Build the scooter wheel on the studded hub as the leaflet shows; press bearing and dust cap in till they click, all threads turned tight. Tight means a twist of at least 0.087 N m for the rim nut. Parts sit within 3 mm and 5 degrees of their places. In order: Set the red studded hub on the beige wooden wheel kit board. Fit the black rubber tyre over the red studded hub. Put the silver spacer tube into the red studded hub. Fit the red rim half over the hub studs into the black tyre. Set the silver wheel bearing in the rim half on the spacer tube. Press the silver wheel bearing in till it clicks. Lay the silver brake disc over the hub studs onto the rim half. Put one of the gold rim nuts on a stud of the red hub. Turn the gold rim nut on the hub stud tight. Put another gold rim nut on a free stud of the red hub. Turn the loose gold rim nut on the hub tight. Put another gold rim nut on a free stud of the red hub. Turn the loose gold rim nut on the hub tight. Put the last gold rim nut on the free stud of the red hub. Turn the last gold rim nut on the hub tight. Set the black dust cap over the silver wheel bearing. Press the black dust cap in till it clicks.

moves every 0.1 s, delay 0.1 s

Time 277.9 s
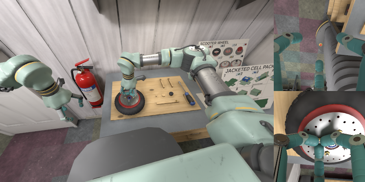C549 R490621349500600500466500406004t500490632i509506633m491505632e559553339 L422604309500600501570500571070t500543647i537479647m463479647e366543266 E487549

R502499499500581500500
R502499499500578500500
R502499499500559500500
hold
hold
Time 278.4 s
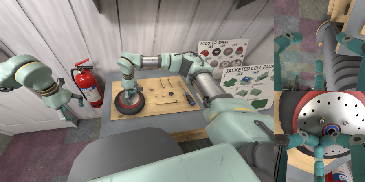C549 R490621349500600500402500478004t500490632i509506633m491505632e560560338 L422604309500600500570500571070t500543647i537479647m463479647e366543266 E487549

hold
hold
hold
R502500499500505500500t500507495i492493493m510495492
R502500499500509500500t500503499i497497498m504498498
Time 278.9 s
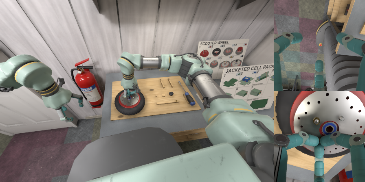C549 R490621349500600500400500492004t500490632i509506633m491505632e560561338 L422603309500600501570500571070t500543647i537479647m463479647e366543266 E487549

R502500499500505500500t500499500i501500500m499500500
R502500499500493500500t500497500i502501500m498501500
R501500499500470500500t500496500i503502500m497502500
R501500499500447500500t500495500i504502500m496502500
R501499499500431500500i504502500m496502500
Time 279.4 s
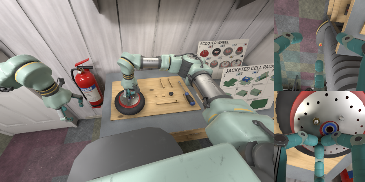C549 R490622349500600500401500484010t500487632i511507633m489506632e559560338 L422603309500600501570500571070t500543647i537479647m463479647e366543266 E487549

R500498499500423500500m498501500
R501498499500420500500
R501498499500419500500
R501499499500419500500i500499500
R501499499500419500500
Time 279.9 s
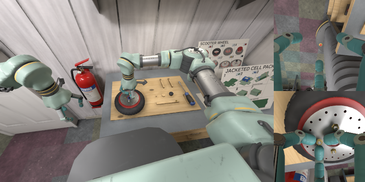C549 R490622349501600500449501414016t500484632i514509632m486508632e559554339 L422603309500600501570500571070t500543647i537479647m463479647e366543266 E487549

R501499499500419500500
R501499499500419500500
R501499499500418500500
R502499499500418500500
R501498499500418500500
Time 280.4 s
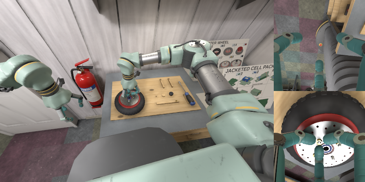C549 R490622349500600501549500413015t500484632i514508632m486507632e558547339 L422603309500600501570500571070t500543647i537479647m463479647e366543266 E487549

R501498499500419500500
R501498499500419500500
R501499500500419500500
R502499499500419500500
R502499499500419500500
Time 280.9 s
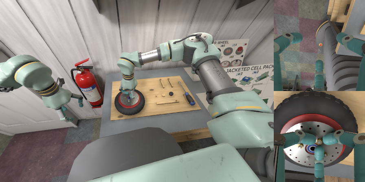C549 R490622349500600501600500498015t500484632i514508632m486508632e557542338 L422603309500600501570500571070t500543647i537479647m463479647e366543266 E487549

R502499500500418500500
R501499499500418500500
R501499499500418499500
R501499499500418499500
R501499499500419499500
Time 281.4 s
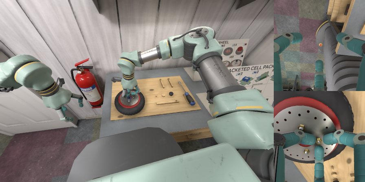C549 R490622349500600500551500586015t500484632i514508632m486508632e555537338 L422603309500600500570500571070t500543647i537479647m463479647e366543266 E487549

R501498499500423500500
R501498499500442500500
hold
R502499499500484500500
R502499499500494500500
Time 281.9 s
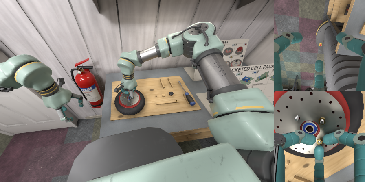C549 R490622349500600500466500594015t500484632i514508632m486508632e554534337 L422603309500600501570500571070t500543647i537479647m463479647e366543266 E487549

hold
hold
hold
R501499499500496500500t500504500i496498500m503498500
R501499499500492500500t500505500m504498500
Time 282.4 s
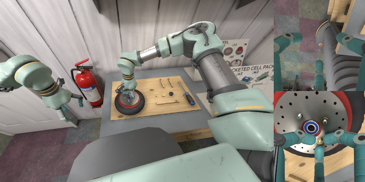C549 R490622349500600500461500592014t500485632i513507632m487507632e554534337 L422603309500600501570500571070t500543647i537479647m463479647e366543266 E487549

R501499499500490500500i496498500m504498500
R501499499500491500500t500504500i496498500m504498500
R501499499500499500500t500504500i499500500m504498500
R501499499500512500500t500500499m501500500
R501499500500534501500t500502497i495497496m504498496
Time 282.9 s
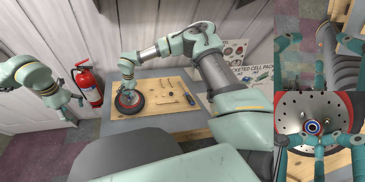C549 R490622349500600500454500589006t500490633i510506633m491505633e553534337 L422603309500600501570500571070t500543647i537479647m463479647e366543266 E487549

R501500500500554501500
R501499499500569501500t500503499m505497497
R502499499500577500500t500504498i495497497
R502499499500580500500t500505498i494497497m506497497
R502500499500581500500i494496496m506496496
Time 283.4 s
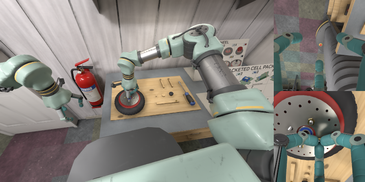C549 R490622349500600500534500594005t500490632i509506632m491505632e555537338 L422603309500600501570500571070t500543647i537479647m463479647e366543266 E487549

R501500499500581500500t500505497i493495495m507496495
R501500499500582500500t500506496i493495494m508496494
R501500499500582500500t500507496i492495494
R501500499501582500500i491494493m509495493
R502500500501581500500
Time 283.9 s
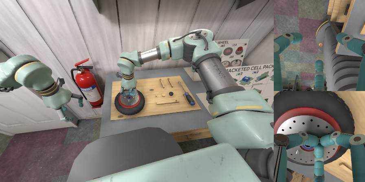C549 R490622349500600500596500528004t500490632i509506632m491505632e556540338 L422603309500600501570500571070t500543647i537479647m463479647e366543266 E487549

R502500500501581500500t500508495i490493492m511494492
R502500500500581501500e506518501
R502500500500582501500t500509494i489492491m512494490
R502500500500582501500
R502500500500582500500t500510493i488491490m513493489
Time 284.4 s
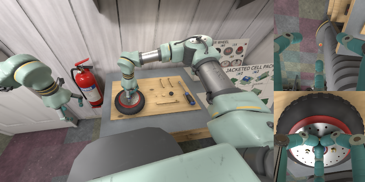C549 R490621349500600500572500431004t500490632i509506633m491505632e558544339 L422603309500600500570500571070t500543647i537479647m463479647e366543266 E487549

R502500499500582500500
R502500499500582500500
R502500499500582500500
R502500499500581500500
R502500499500581500500
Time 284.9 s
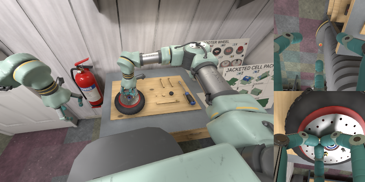C549 R490621349500600500476500403004t500490632i509506633m491505632e559550339 L422602309500600501570500571070t500543647i537479647m463479647e366543266 E487549

R502499499500581500500
R502500499500582500500
R502499499500578501500
R502499499500559501500
hold
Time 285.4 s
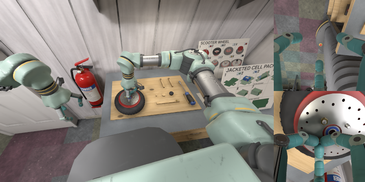C549 R490621349500600500404500471004t500490632i509506633m491505633e559556339 L422602309500600501570500571070t500543647i537479647m463479647e366543266 E487549

R502499499500516500500
hold
hold
hold
R502499499500505500500t500507495i491492492m511494492
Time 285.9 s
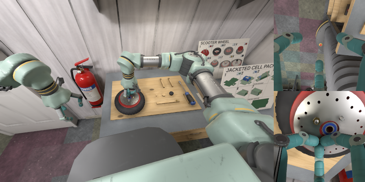C549 R490621349500600500400500492004t500490632i509506633m491505633e560559339 L422602309500600501570500571070t500543647i537479647m463479647e366543266 E487549

R502499499500509500500t500502499i497497498m504498498
R502499499500505500500t500499500i501500500m499500500
R502500499500493500500t500498500i502501500m498501500
R501500499500470500500t500496500i503502500m496502500
R501499499500447500500t500495500i504503500m496502500
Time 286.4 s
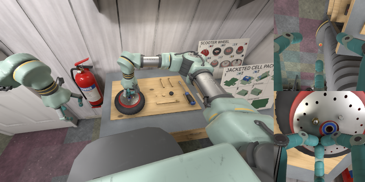C549 R490621349500600500400500495007t500489632i510506633m490506632e560559339 L422602309500600501570500571070t500543647i537479647m463479647e366543266 E487549

R500499499500431500500i504502500m496502500
R500498499500423500500m498501500
R501499499500420500500t500499500i501500500m499501500
R501498499500419500500
R501498499500419500500
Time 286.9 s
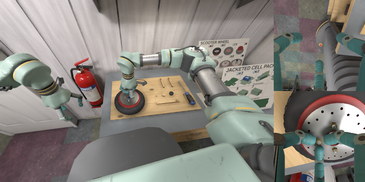C549 R490621349500600500449500414016t500484632i514509633m486508633e559552339 L422602309500600501570500571070t500543647i537479647m463479647e366543266 E487549

R501498499500419500500
R502499500500419500500
R502499499500419500500i500499500
R501499499500418500500
R501499499500418500500
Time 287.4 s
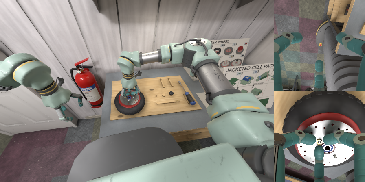C549 R490621349500600500539500408016t500484632i514508633m486508632e558547339 L422602309500600500570500571070t500543647i537479647m463479647e366543266 E487549

R501498499500418500500
R501499499500419500500
R501499499500419500500
R501499499500419500500
R501498499500418500500
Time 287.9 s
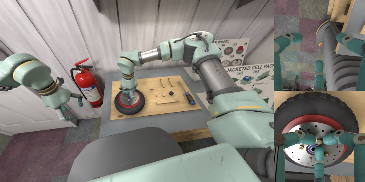C549 R490621349500600500599500488016t500484632i514508632m486508632e557541338 L422602309500600501570500571070t500543647i537479647m463479647e366543266 E487549

R502498500500418500500
R502499499500418500500
R502499500500419500500
R501499499500419500500
R501499499500419500500
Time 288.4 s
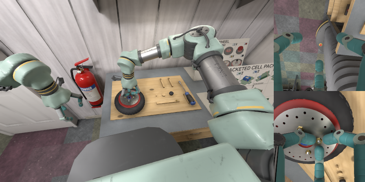C549 R490621349500600500560500580015t500484632i514508632m486508632e555537338 L422602309500600501570500571070t500543647i537479647m463479647e366543266 E487549

R501498499500418500500
R501499499500422500500
R501499499500442500500
R501499499500465500500
hold
